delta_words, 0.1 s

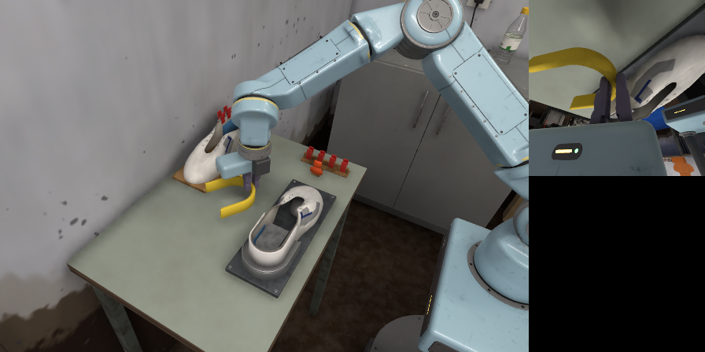R 2 548 582, 0 100 -1, 89 0 47, 8. Camera 638, 3 67 74, 100 -5 0

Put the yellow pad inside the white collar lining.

R left 2 up 13 near 27 cw 17 close 3
